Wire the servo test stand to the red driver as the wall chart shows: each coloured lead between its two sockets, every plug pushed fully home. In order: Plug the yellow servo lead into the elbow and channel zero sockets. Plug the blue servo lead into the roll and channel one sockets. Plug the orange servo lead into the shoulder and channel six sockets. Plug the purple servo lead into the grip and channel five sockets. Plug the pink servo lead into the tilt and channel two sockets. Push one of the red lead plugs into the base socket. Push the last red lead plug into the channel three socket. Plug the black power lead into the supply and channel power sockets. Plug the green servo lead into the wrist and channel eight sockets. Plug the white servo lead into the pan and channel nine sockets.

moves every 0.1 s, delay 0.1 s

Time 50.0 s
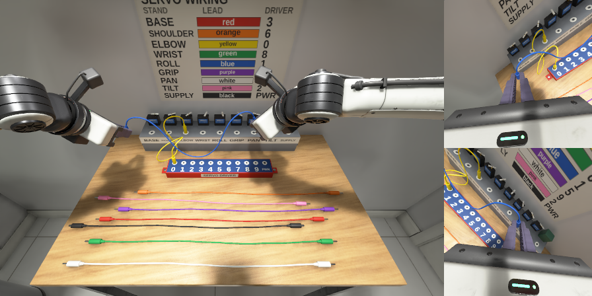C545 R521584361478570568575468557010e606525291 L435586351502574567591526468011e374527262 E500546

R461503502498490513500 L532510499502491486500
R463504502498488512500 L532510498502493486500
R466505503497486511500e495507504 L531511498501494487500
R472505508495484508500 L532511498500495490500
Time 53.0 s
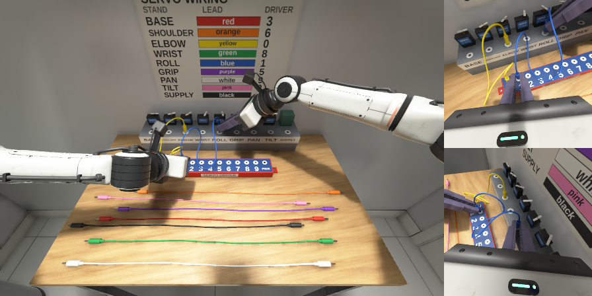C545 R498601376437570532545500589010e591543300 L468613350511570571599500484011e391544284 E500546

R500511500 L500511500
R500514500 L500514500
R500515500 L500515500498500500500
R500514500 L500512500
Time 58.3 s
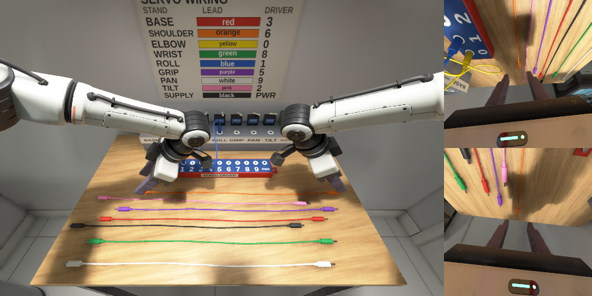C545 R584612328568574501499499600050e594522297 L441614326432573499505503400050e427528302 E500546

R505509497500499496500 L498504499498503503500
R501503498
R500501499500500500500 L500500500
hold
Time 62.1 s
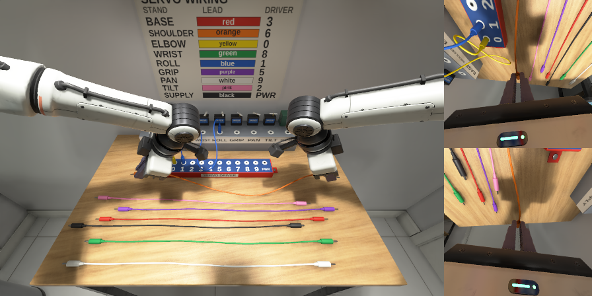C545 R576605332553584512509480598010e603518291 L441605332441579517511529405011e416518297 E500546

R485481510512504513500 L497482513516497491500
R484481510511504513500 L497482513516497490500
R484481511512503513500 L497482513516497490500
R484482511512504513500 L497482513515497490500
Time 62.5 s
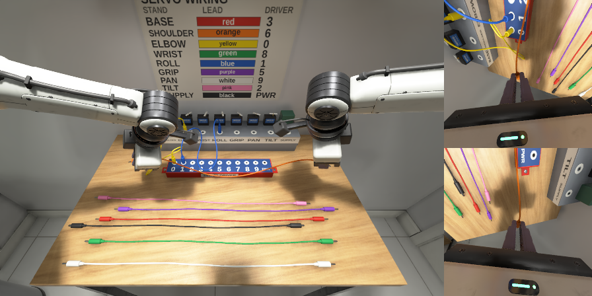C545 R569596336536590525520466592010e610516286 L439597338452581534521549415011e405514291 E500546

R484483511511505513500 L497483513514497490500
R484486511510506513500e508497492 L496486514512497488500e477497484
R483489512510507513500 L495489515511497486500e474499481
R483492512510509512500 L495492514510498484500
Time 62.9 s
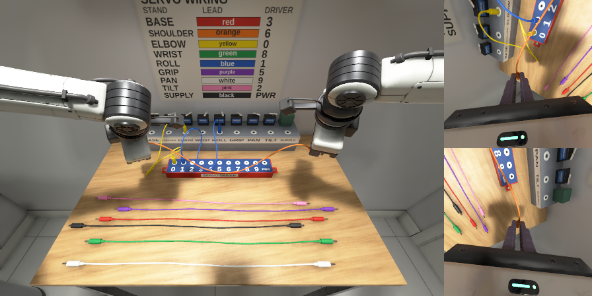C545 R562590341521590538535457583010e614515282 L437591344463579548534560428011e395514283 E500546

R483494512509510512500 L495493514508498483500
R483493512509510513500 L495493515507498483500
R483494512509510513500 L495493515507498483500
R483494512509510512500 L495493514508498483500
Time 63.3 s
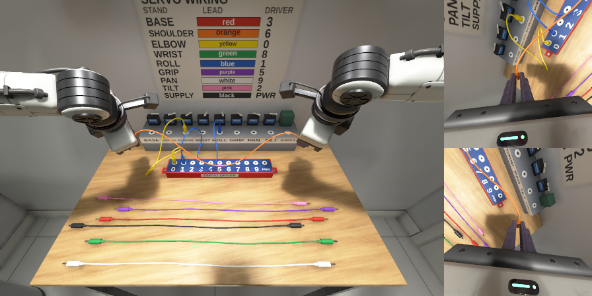C545 R554586346510587548556455570010e615517282 L435587350481580557552558437011e383518273 E500546

R482494512509510512500 L495493514508498483500
R481494511509510513500 L496494513507498483500
R480496510509510513500 L498493513507499483500
R476499508508510513500e491503509 L503495511505500483500
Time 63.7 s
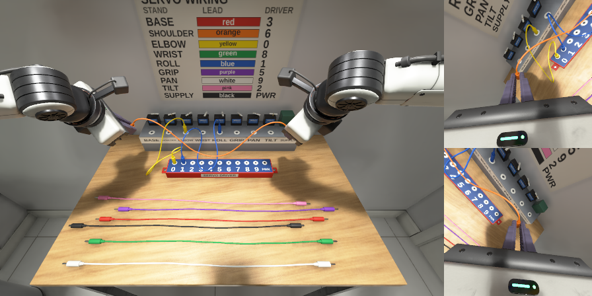C545 R546584351502581558574459554010e613519284 L433584356499575566567549445011e375524264 E500546

R470502506506510513500 L509498508504500484500
R465505503505511513500 L515500505502501485500
R461508500504511514500 L520502503501504486500
R460510498504510514500 L523503502499507487500
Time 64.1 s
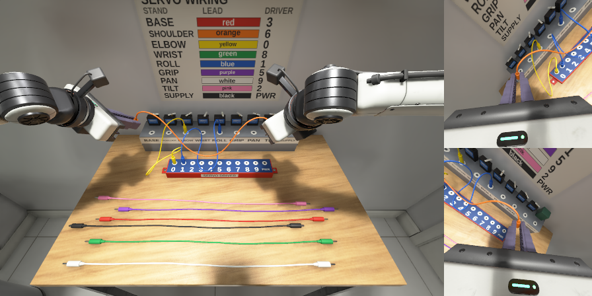C545 R532585353497576565588471538010e605523292 L438584360517570570577535446011e373528260 E500546

R460510498503509514500e474512518 L523504501498509487500e500501499
R461510499502508514500e474513516 L522504502497511488500
R463510498501507513500e478513513 L520504504496513490500
R470512497501505511500 L516505508495515492500
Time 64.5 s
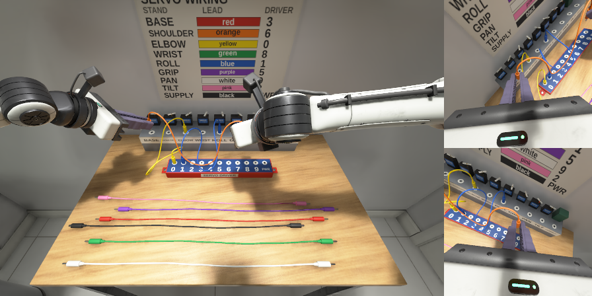C545 R515590352491572568596489524010e593529299 L448586361540567563573519434011e374528262 E500546

R477513497501503508500 L512505513495516494500
R485514497501502505500 L508506519495515496500
R493518496500501503500 L505509521494514499500
R498523498 L503513520494511500500
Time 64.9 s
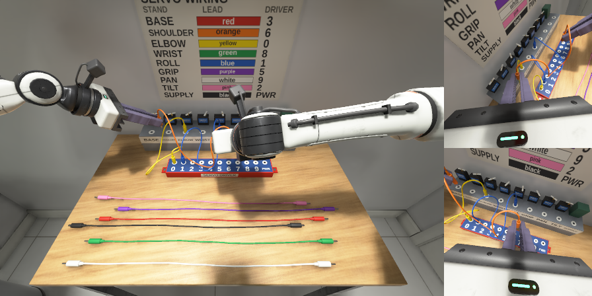C545 R506595350487571570598499519010e589534301 L452588367557568546557507418011e380532272 E500546

R500524499 L502515517495508500500
R500523501e496509501 L500516512497504500500
R500520501e496507501 L499514507498501500500
R500513500e498508500 L499511503
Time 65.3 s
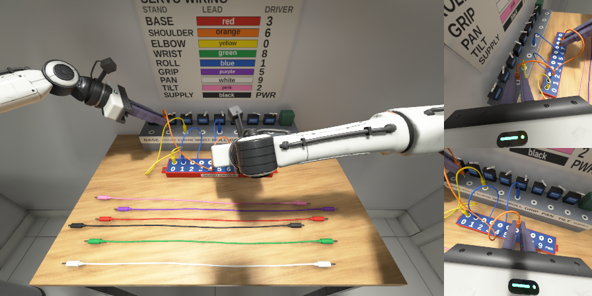C545 R506605350486571570598500519010e587539301 L453594374562570535548501412011e386537280 E500546

R500508500 L500507501
L500503501
hold
hold
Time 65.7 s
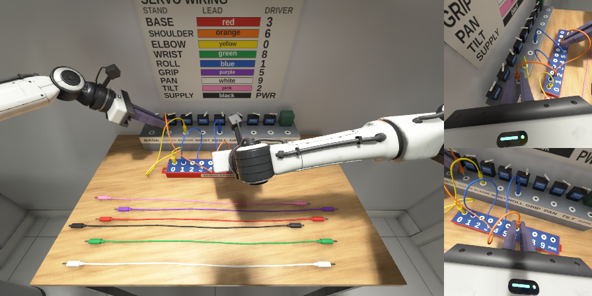C545 R506609350486571569598500519010e587541301 L453597374562570535549501413011e387538281 E500546

hold
R500502500 L499501500
R501505500 L498504500
R500508500 L498507500
R500509500 L499509501
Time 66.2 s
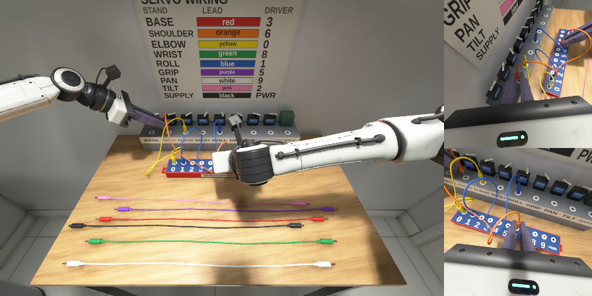C545 R506610350486571569598500519010e587542301 L452598374562570535549501413011e387539281 E500546

R500508499 L500508500
R501507499 L500508500499500501500
hold
hold
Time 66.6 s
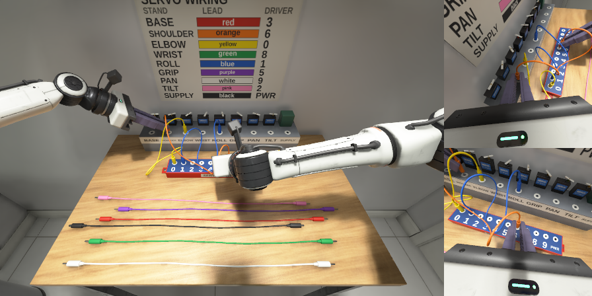C545 R506613351486570570598500519010e587544301 L452601375562570534548500412011e388540281 E500546

hold
hold
R500505499 L499505500
R500508500 L499508500
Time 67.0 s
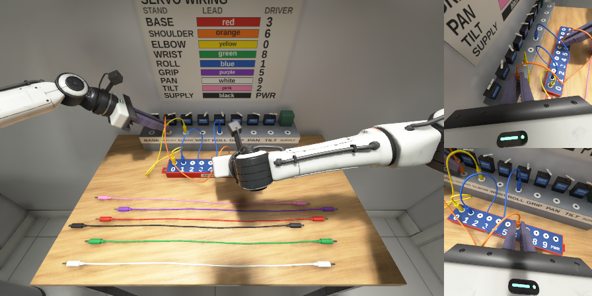C545 R506613351486570570598500519010e587544301 L452601375562570534548500412011e388540281 E500546

R500511500 L499511500
R500514500 L500514500
R500514500 L500515500
R500512500 L500513500e502500501
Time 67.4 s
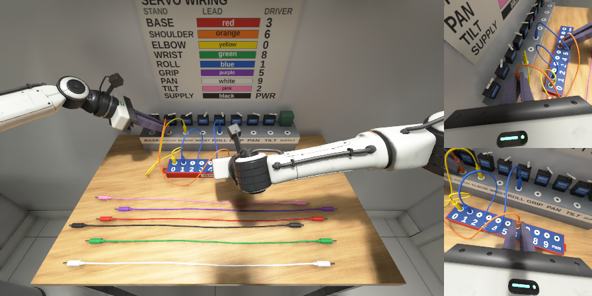C545 R506615351486569571598500519010e587546301 L452603375562570535549501413011e388542282 E500546

R500511500 L500511500e502498502
R500509500e498498501 L500509500
R500506500 L500506500
R500504500 L500503500
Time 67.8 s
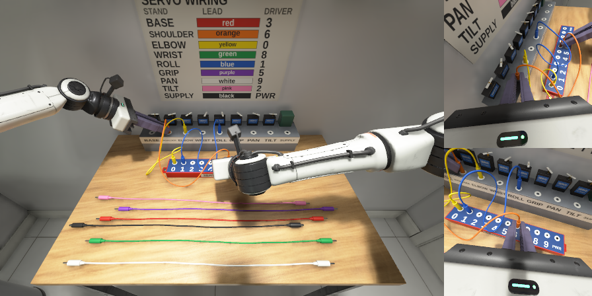C545 R506615351486569571598500519010e586545301 L452603375563570535549501413011e388541282 E500546

R500503500
hold
hold
R500503500499500500515 L500503500499500501515
R500503500499500500509 L500503500499500501508
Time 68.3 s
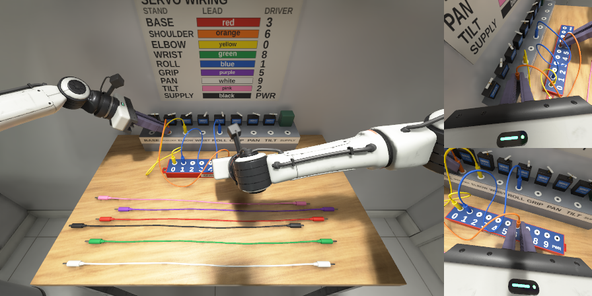C545 R506615351486570570598500519010e587545301 L452603375562570535549500413011e388540282 E500546

hold
hold
hold
hold
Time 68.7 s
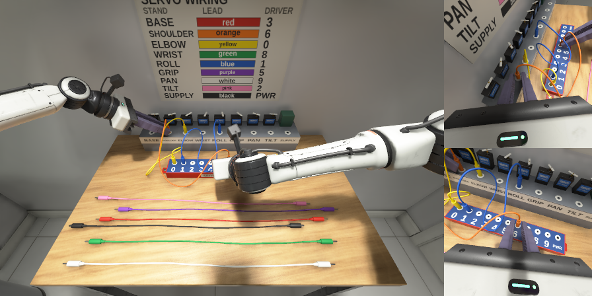C545 R506615350486571569598500519019e587545301 L452604375562571534549500413019e388540282 E500546

R500498499 L500498500
R501496498 L498496499
R501492495 L495492497
R502486490500500499500 L491486495500500500504
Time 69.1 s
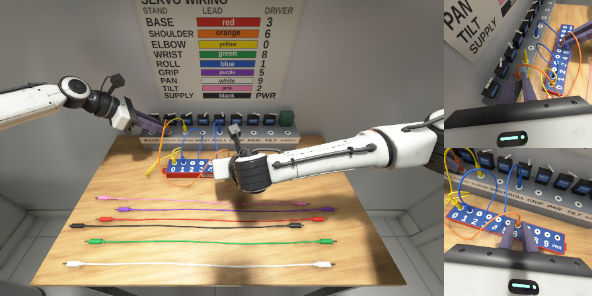C545 R506614350486571569598500519019e587544301 L452603374561571534549500413019e387539281 E500546

R503481486499499498508 L488481492500501501508
R505477486497497496500 L488477491499501504500
R508477487495495494520e508475499 L490477490498502507521
R510478490493493492500 L493479489497503510500
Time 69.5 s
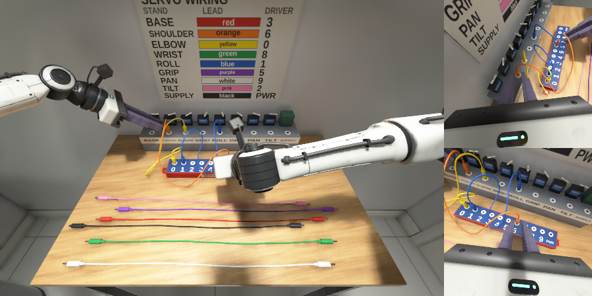C545 R508605344487573567597497522037e590537300 L447594371559574533548501412035e384534278 E500546

R512480492491492490509 L495483488497503512508
R514483493490491488500 L496485488497503513500
R516485493490490488500 L496488486496504514500
R518487492490490488500 L496491485496504515500e508478503
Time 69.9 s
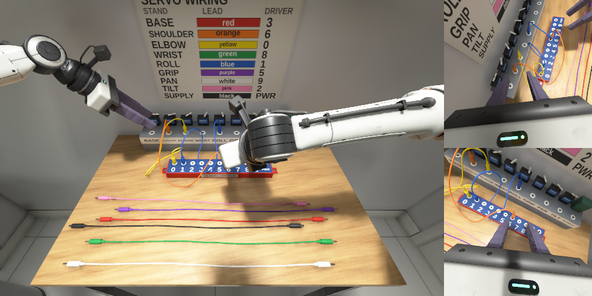C545 R513597341492583556592485536048e593526298 L445586366546584527543506410048e385526278 E500546

R520489491490490488500 L496494483496503515500
R521491490490490488500 L495495481496503514500
R523493490490490488505 L494497480496504514505
R525495490490490488500e504488495 L494499479496504514500
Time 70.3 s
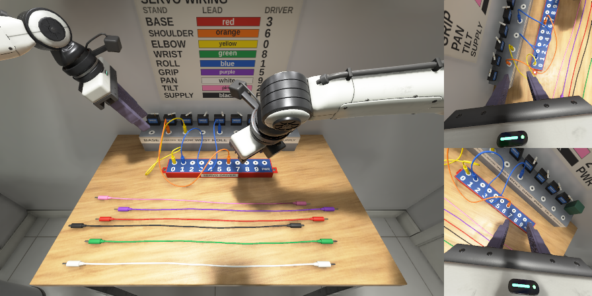C545 R522592337500591542582476553048e597520296 L443583358528594520537509407048e388518279 E500546

R526497489490490488500 L495501478496504514500
R526499489490491488497 L494503477496503514500
R527500489490491487500 L494506477496503514497
R528502488490490487500 L494507477496504514500
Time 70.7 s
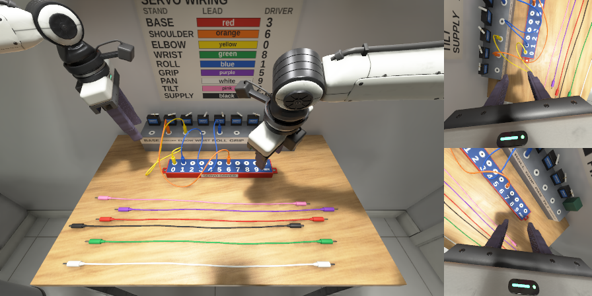C545 R534591332511595529568471568053e599517294 L440584348508599514530511405053e390513279 E500546

R528504488490490488500 L494508476496504514500e509489503
R528505488491490488500 L494509476496504514500
R529506488491491488500 L494511475496503515500
R528507488490491488500e500497499 L494512476496503515500
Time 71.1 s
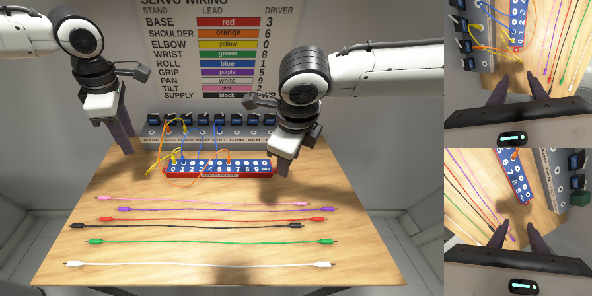C545 R546593327525595519550471581050e601517293 L438588338487599508522511403050e394509281 E500546

R527509488490490487500 L494514477496503514500
R526510488490490487500 L494515477496503514500
R526512488490490488500 L494516478496504514500
R525512490491490488500 L495516479496504514500
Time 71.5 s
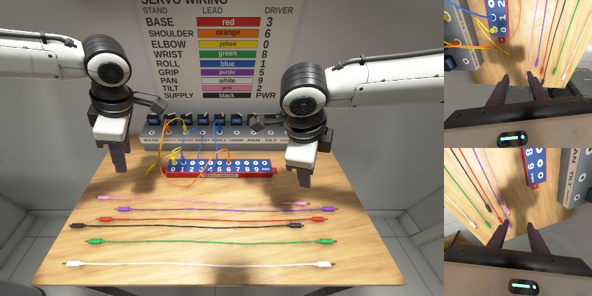C545 R558597322541591509533476591050e600518293 L435594327466594504515509402050e400508285 E500546

R523513490491490488500 L495517480496503514500e522500514
R521515490490490488500 L495518481496503514500
R521517491490490488500 L495520483496503514500
R520520492490490488500 L496523483496503514500
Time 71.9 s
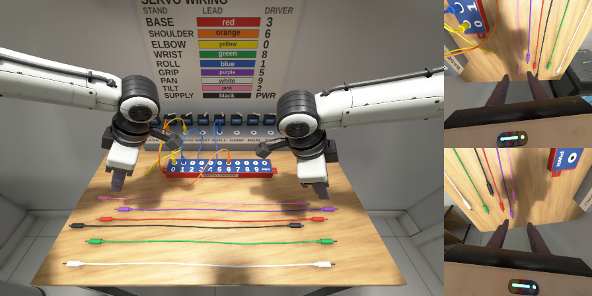C545 R568603318555583504514485598050e598521295 L433602319447585500508506400050e410510292 E500546

R518521492491491488500 L496525485497503513500
R515521493492492490500 L496524487497503511500
R511518495494494493500 L498520489497503508500
R508514497496496495500 L499515492498502506500
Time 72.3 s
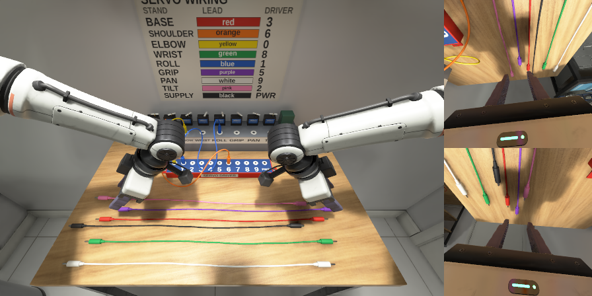C545 R576612314568573502500497600050e594527298 L431612312432574499503501400050e420518298 E500546

R505508498498497497500 L499509496
R502503499 L499504499500500501500
hold
hold
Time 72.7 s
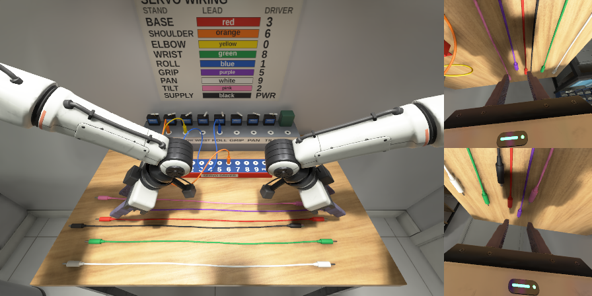C545 R578615314571571503496500600050e593528299 L431615311429571499502500400050e422520299 E500546

hold
R499503500500501500477 L500502500500500500478
R498507500500501500471 L500506501500501500471
R498511500500501500500e494504503 L500511502e505504502
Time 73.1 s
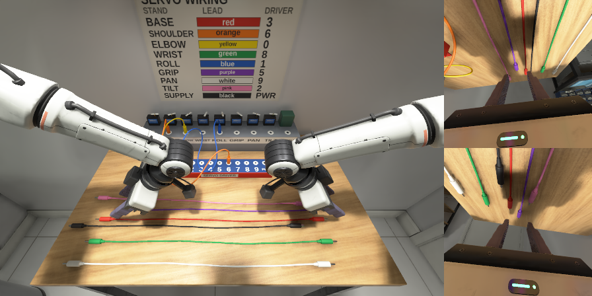C545 R577616314571571502497500600050e592529299 L431617311429571499501500400050e422521299 E500546

R498512500500502500500 L500512502
R499511500 L500511500
R499510500 L499510500
R500508500 L500508500
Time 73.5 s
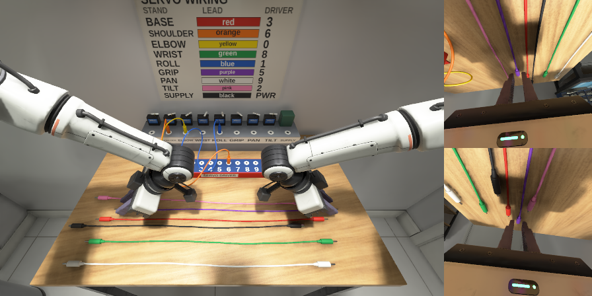C545 R577621314571571501499500600021e590532300 L431621311429571499501500400021e424524300 E500546

R500507500 L500507500e498511501
R500505500 L500505500e493512500
R500503500 L500503500e495508500
Le498505500
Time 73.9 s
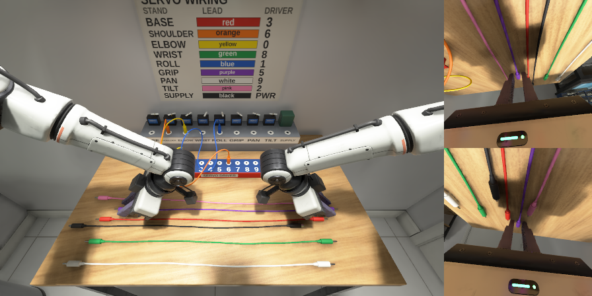C545 R577623314571571501499500600021e590533301 L431623312429570500501500400021e422528301 E500546

hold
hold
R500503501500500500479 L500504500500500499479
hold
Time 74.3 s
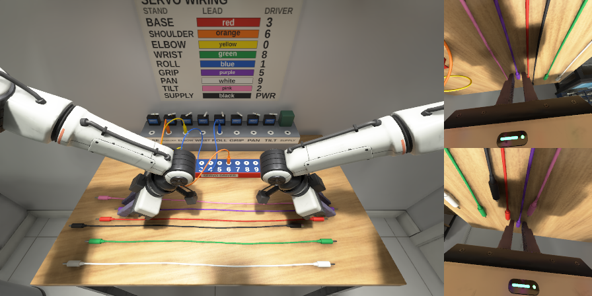C545 R577623314571570501499500600021e589533301 L431623312429570500501500400021e422528301 E500546

hold
hold
hold
hold
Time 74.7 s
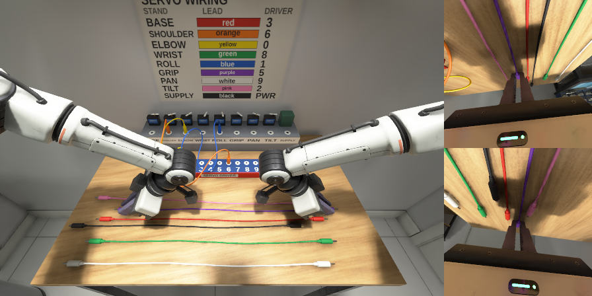C545 R576623314571570501499500600011e589534301 L431623312429570499502500400011e422528301 E500546

hold
hold
R500498500 L500499501
R499493500500500501500 L501494501
R497485502501500501500 L503486502501500499500
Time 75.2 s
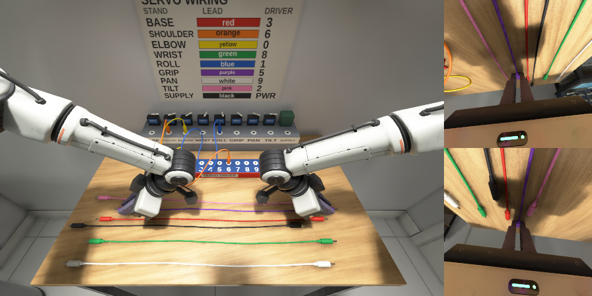C545 R576622314571570501499500600011e590532300 L431623311429571500501500400011e422527300 E500546

R496479503503501502500 L505479502502499498500
R495477506506501504500 L505476505504499495500
R494477511509502505500 L506476508507498492500
R494479514512503507500 L507478511509497490500
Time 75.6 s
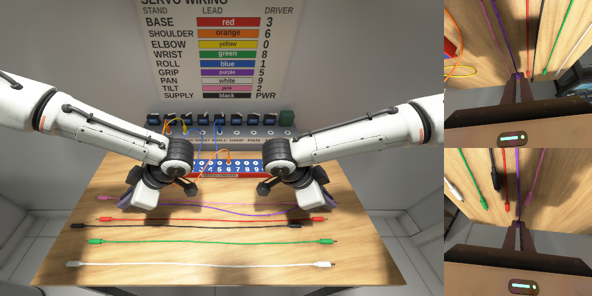C545 R574614316567574505500493600011e593526298 L433614313434575503502505400011e417519297 E500546

R494481517515503508500 L507481513510496488500
R494482518516503509500 L507482515511496487500
R494483519516503509500e515485489 L507482516512496487500
R494483519516503509500 L507482515512496487500
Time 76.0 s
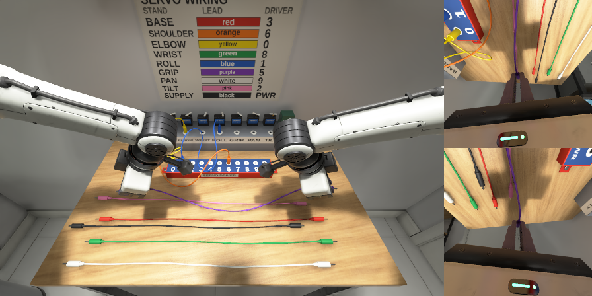C545 R572605323558579519507472596011e600520294 L436605319448584512510520403011e406513291 E500546

R494482519516503510500 L507481515512496487500e478489483
R494482518516503510500 L507481516512496487500e478490482
R494482518516503510500 L507481516512496487500
R494483519516503510500 L507482516512496487500
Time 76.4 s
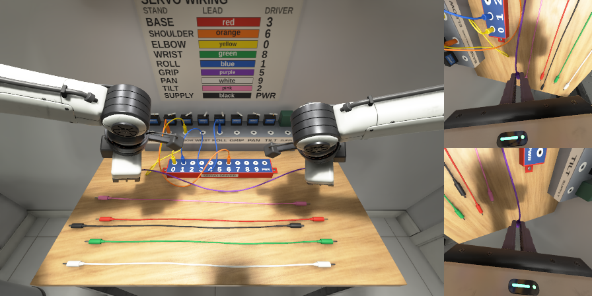C545 R569597331547581536517452586011e606517289 L439597326464589526521535409011e397510283 E500546

R494484520515503511500 L507483516511495487500
R494487520512503512500 L507486516511494487500
R495489520510503514500 L508489517510493487500
R495491521509503516500 L508492518510491487500
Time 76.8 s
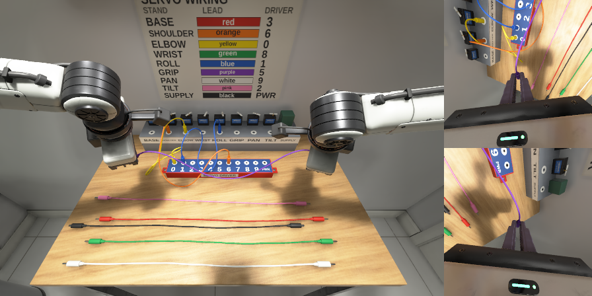C545 R566591340535579550531440574011e613518284 L442590333478589539537545418011e390511277 E500546

R496493521509502517500 L507493518509490487500
R496493521508502517500 L507494517509490488500
R495493521508502517500 L507494517509489488500
R494493521507502518500 L508494518509489487500
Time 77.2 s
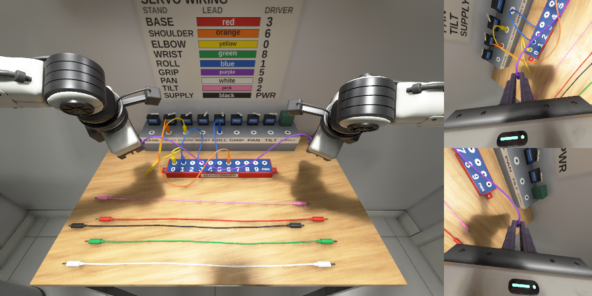C545 R564587349517579559549442565011e620522277 L445587341488586549557546432011e387513276 E500546

R495493520507502518500e513507485 L507494518509490487500e497504498
R493493519507502517500 L508494517509490487500
R490494518507501517500 L512495515509490487500
R485496515505500517500 L518499511507489487500
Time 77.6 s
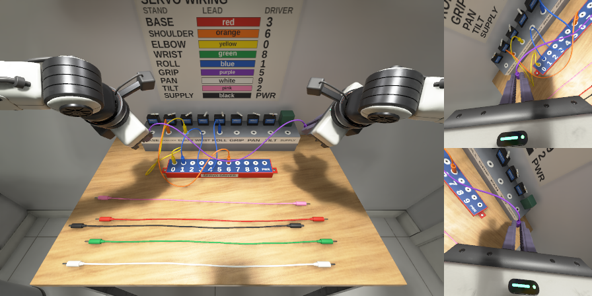C545 R561584358498575566565451558011e625525272 L449584349496581559575541449011e386516276 E500546

R479497510504499516500 L524503507506489487500
R472500505502498515500 L530506503505489486500
R467502503500496514500 L534508500505490486500
R465503502499494513500e496504507 L536509499504490486500e520509519
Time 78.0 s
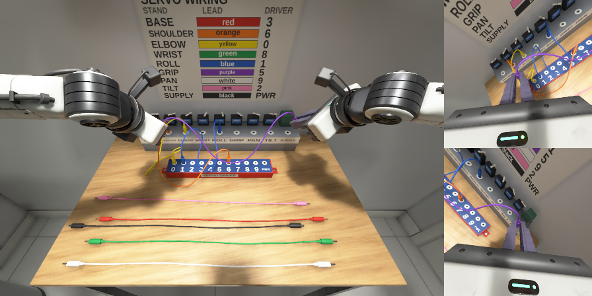C545 R550584362480570569574465557011e625529273 L460586351501575566590529466011e392520283 E500546

R465504502498491513500e496503506 L536510499502491486500e520509518
R466504502497488512500e495503507 L536510499501492486500e520512517
R466504504496486511500e493503510 L536511498501493487500e519514516
R465505508495485508500e487502517 L536512497501495489500e524514516
